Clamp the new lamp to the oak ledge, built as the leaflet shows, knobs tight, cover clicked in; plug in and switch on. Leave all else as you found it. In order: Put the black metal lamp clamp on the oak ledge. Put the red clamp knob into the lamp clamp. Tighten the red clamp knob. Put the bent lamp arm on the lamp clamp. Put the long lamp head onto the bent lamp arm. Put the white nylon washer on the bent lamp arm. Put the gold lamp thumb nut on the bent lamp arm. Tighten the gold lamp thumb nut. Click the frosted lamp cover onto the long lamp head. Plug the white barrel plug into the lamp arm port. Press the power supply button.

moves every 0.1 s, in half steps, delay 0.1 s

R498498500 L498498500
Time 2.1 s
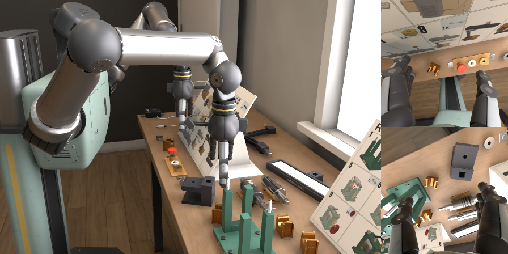C521 R516605463500600500504500600126t500425645i523574647m500574647r477574647e449523429 L489606556500600501497501400126t500576645i523426647m500426647r477426647e461521625

R498496500 L498496500
R498490500e504492501 L498490500e502492500
R498480502e504482501 L498480500e502482500
R498470502e504472501 L498472500e502472500
R498464500e504464501 L498464502e502466500
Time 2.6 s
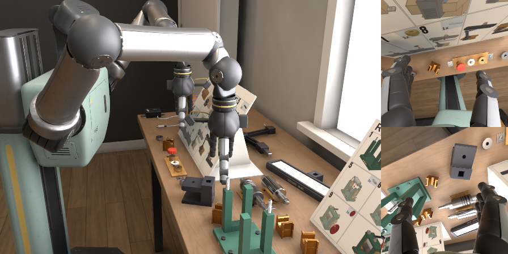C521 R516602463500600500504500600126t500425645i523574647m500574647r477574647e449521429 L489602556500600501497501400126t500576645i523426647m500426647r477426647e460519625

R498456500e503458504 L498456502e502460500
R498448500e501456504 L498448500e500456498
R498448500e501456504 L498448500e497456496
R498454502e503458504 L498454500e500458498
R498456502e504460503 L498458500e502460498
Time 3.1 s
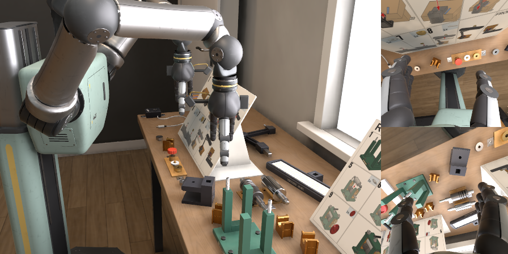C521 R516590463500600500504500600126t500425645i523574647m500574647r477574647e449510429 L489590556500600501497501400126t500576645i523426647m500426647r477426647e460507625

R498458500e504460501 L498460500e504460499
R498456500e502458502 L498456500e502460500
R498456500e502460502 L498458500e502460500
R498460502e504462501 L496460503e502462500
R498458502e504460501 L496458503e502460500
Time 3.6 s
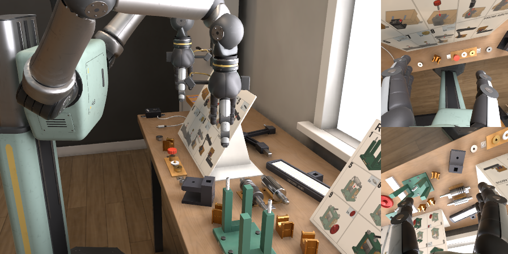C521 R516578463500600500504500600126t500425645i523574647m500574647r477574647e449498429 L489579556500600501497501400126t500576645i523426647m500426647r477426647e460496625

R498454500e503458504 L498456500e502458498
R496458501e502460502 L498458500e502460498
R496462501e504462501 L498460500e502462498
R498462500e504462501 L498462500e504462499
R498458500e504462503 L498460500e504462497
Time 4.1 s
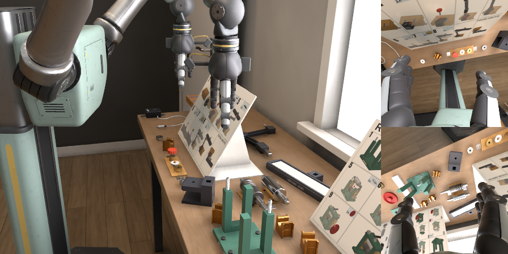C521 R516567463500600500504500600126t500425645i523574647m500574647r477574647e449487429 L489567556500600501497501400126t500576645i523426647m500426647r477426647e460485625

R498456502e504460503 L498458502e502460498
R498456502e504458503 L498456502e500458498
R498458500e504460501 L496458501e502460498
R498458500e504460501 L498460500e504462497
R498458500e504460501 L498460500e504462497
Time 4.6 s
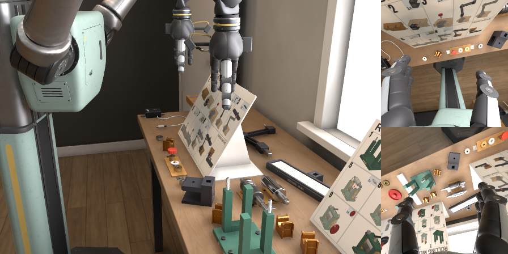C521 R516556463500600500504500600126t500425645i523574647m500574647r477574647e449476429 L489556556500600501497501400126t500576645i523426647m500426647r477426647e460474625

R498458502e504460501 L498458500e502460498
R496460503e504460501 L496458501e502460498
R496458501e503458504 L496458503e502460500
R498458500e504460503 L498458502e502460500
R498464500e506464501 L498466500e506464497
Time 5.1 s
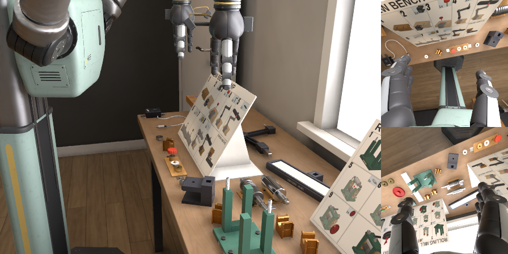C521 R516545463500600500504500600126t500425645i523574647m500574647r477574647e449465429 L489545556500600501497501400126t500576645i523426647m500426647r477426647e460462625

R498474500e506470499 L498474500e508468499
R498484500e506480499 L498484500e506480499
hold
R496496503
hold
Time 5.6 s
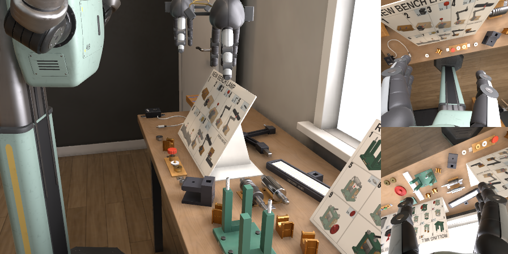C521 R516540463500600500504500600126t500425645i523574647m500574647r477574647e449458429 L489540556500600501497501400126t500576645i523426647m500426647r477426647e461455625

hold
hold
R503528534507468493500t500501500i500499500m500499500r500499500 L498532486497464504500t500498500i500502500m500502500r500502500
R507558564514434486500t500505500i500495500m500495500r500495500e521538473 L499566474495426509500t500495500i500505500m500505500r500505500
R506568562514418486500t500508500i500492500m500492500r500492500e524550469 L502572484499412508500t500492500i500508500m500508500r500508500
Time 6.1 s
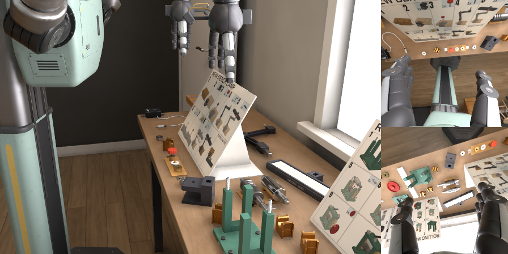C521 R516544468503600503487497599126t500425645i523573647m500573647r477573647e450459428 L488545554498600499515499401126t500574645i523427647m500427647r477427647e463457625

R498568549510414487500t500510500i500490500m500490500r500490500e528556470 L506560499505410507500t500490500i500510500m500510500r500510500
R488564534505414489500t500510500i500490500m500490500r500490500e527552476 L506550515507410505500t500490500i500510500m500510500r500510500
R485562522501412490500t500508500i500489500m500489500r500489500e526548482 L506544527507410505500t500491500i500511500m500511500r500511500
R482562515499410490500t500507499i500489499m500489499r500489499 L510542545507410505500t500493500i500511500m500511500r500511500
R483564508497410492500t500506499i500489499m500489499r500489499e523538493 L516542560506410503500t500494500i500511500m500511500r500511500e495518535
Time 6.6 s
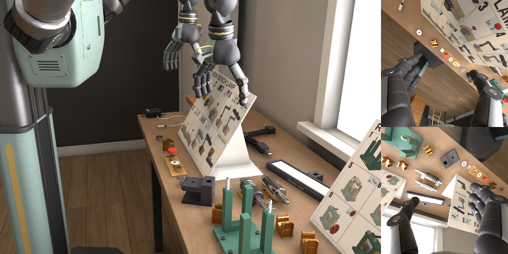C521 R516563478505599513418497557101t500439646i523557647m500557647r477557647e456473420 L491561556493600499585506447101t500561646i523443647m500443647r477443647e473469625

R482564502495410493500t500506500i500491500m500491500r500491500e524534499 L516538577506412501500t500494500i500509500m500509500r500509500e479512551
R482566500493410493500t500507499i500496500m500496500r500496500e524536501 L512534589504416499500t500493500i500504500m500504500r500504500e473526570
R482562500493410493500t500509499i500497500m500497500r500497500e527536503 L504528602504424497500t500492499i500503500m500503500r500503500e463536584
R482562500493410493500t500499500e525532505 L495522612505434495500t500500499i500501500m500501500r500501500e451536587
R482560498493412493500t500503501i500495500m500495500r500495500e525536505 L487518615507444491500t500498500i500504500m500504500r500504500e440536583
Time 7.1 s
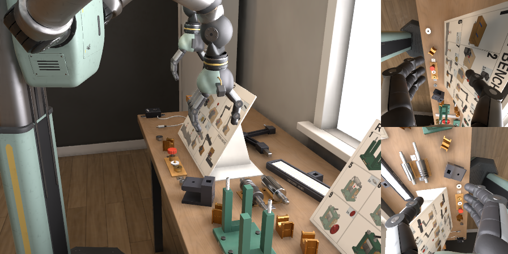C521 R511581478501599510403503476082t500448645i523547646m500547646r477547646e462482419 L494570580494600497597507522082t500552645i523453647m500453647r477453647e467476642

R480560499493412495500t500501500i500499500m500499500r500499500 L482516607507454489500i500501500m500501500r500501500e435534575
R481560496493412495500t500506500e526536511 L487508566505474493500t500495500
R485560494493414495500t500505500i500499500m500499500r500499500e526540513 Lt500495500i500501500m500501500r500501500
R489564491494424497500i500501500m500501500r500501500 L500498498t500490500i500504500m500504500r500504500
R489566491494436497500t500502500e524538515 Lt500498500i500499500m500499500r500499500
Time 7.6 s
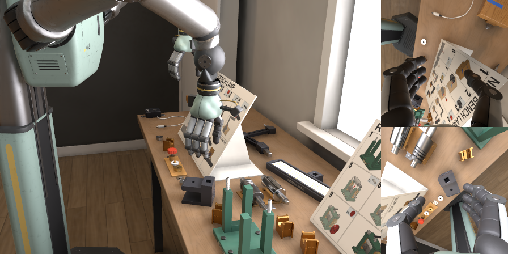C521 R507599477499600503452502412077t500451645i523545646m500545646r477545646e468491421 L492573598500600499588501548077t500549645i523455647m500455647r477455647e454483658

R491568495496458499500e521552505 Li500499500m500499500r500499500
R494568499498480498500
R496544501500492498500
hold
hold
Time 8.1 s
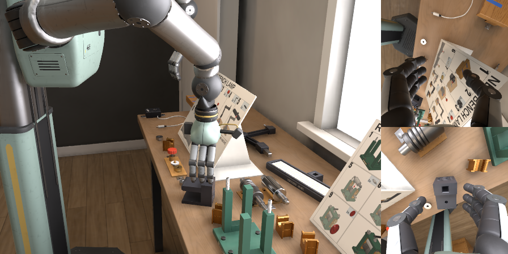C521 R506614477500600500478500402076t500452645i523546646m500546646r477546646e473502423 L492573597500600500588500548075t500548645i523455647m500455647r477455647e455483657

hold
R498498498
hold
R496498499
R496496499
L496496499
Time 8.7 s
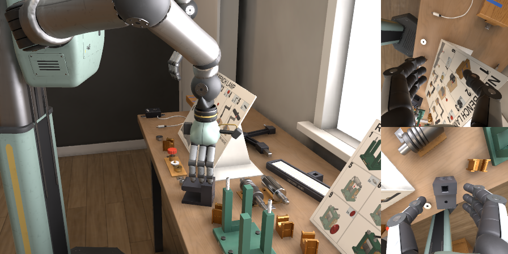C521 R505614476500600500478500402076t500452645i523546646m500546646r477546646e473502423 L492573597500600500588500548075t500548645i523455647m500455647r477455647e455483657

hold
L498498500
R498502500
R500510498
R499518496
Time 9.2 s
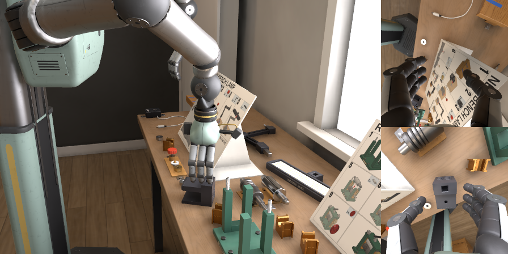C521 R505614476500600500478500402076t500452645i523546646m500546646r477546646e473502423 L492573597500600500588500548075t500548645i523455647m500455647r477455647e454483657

R499526496
R498530498t500501500i500498500m500498500r500498500
R498530500t500505500i500494500m500494500r500494500
R498524500t500508500i500491500m500491500r500491500e507524505
R498514498t500511500i500489500m500489500r500489500e502518500
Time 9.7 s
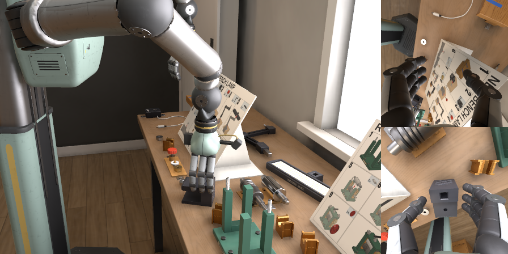C521 R506622476500600500478500402071t500454645i523543646m500543646r477543646e474506424 L492573597500600500588500548075t500548645i523455647m500455647r477455647e454483657

Rt500511500i500489500m500489500r500489500e500508498
Rt500510500i500495500m500495500r500495500
R498498500t500505500i500495500m500495500r500495500
Rt500509498
Rt500518495i500491498m500491498r500491498
Rt500527492i500486497m500486497r500486497
Rt500525492
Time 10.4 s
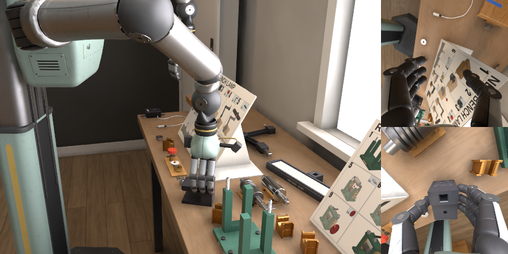C521 R506623476500600500478500402051t500465645i523533647m500533646r477533646e475509423 L492573597500600500588500548075t500548645i523455647m500455647r477455647e455483657

Rt500526492i500485497m500485497r500485497
hold
R498492500500502500500
R496466503500504500500
R495436509502508500500
R492422529506526501500
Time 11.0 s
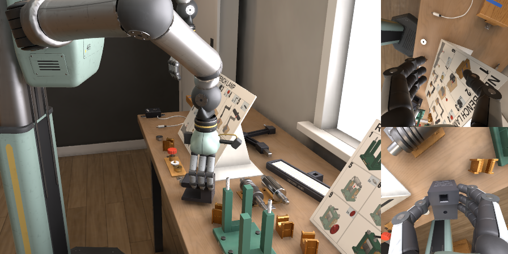C521 R506619476500600500476500403050t500465645i523533646m500533646r477533646e474507423 L492573597500600500588500548075t500548645i523455647m500455647r477455647e454483657

R487422550509546505500
R483428567511564507500
R480430577511578509500e509482519
R483430581512584511500e511482523
R484430579510588511500e514486526
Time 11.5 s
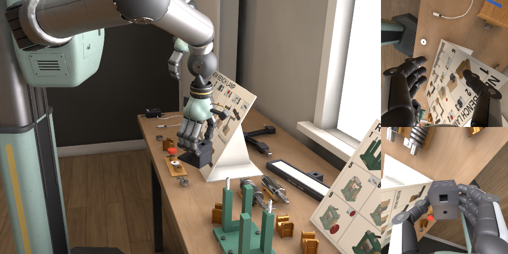C521 R502599493498599510428506430050t500465645i523533646m500533646r477533646e473500423 L492573597500600500588500548075t500548645i523455647m500455647r477455647e454483657

R486434575508590511500e514482528
R489434570506592513500
R494436563504592514500
R500438561502592514500e516472544
R503440554500592514500e513458551
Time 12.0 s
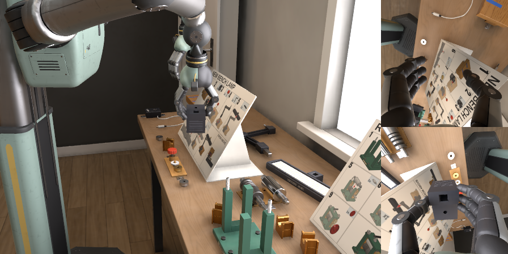C521 R500582513499599516400498509050t500465645i523533646m500533646r477533646e477495431 L492573598500600500588500548075t500548645i523455647m500455647r477455647e454483657

R507444550498592512500e509454553
R512448545495590511500e506450558
R517450540493590511500e500444563
R523452533493590509500e498448563
R524454527489590508500e493446568
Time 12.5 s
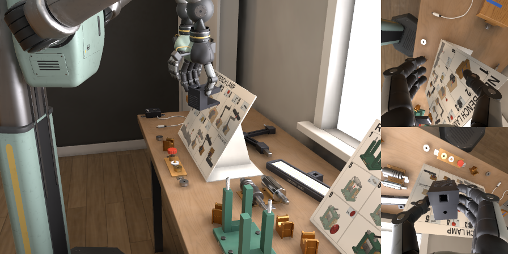C521 R504568526501599512443491582050t500465645i523533646m500533646r477533646e479482447 L492573598500600500588500548075t500548645i523455647m500455647r477455647e454483657

R524454517485586506500e484438579
R524454511484580504500e480442579
R513470506490550501500e487466550
R502488500e497490521
Re501500504
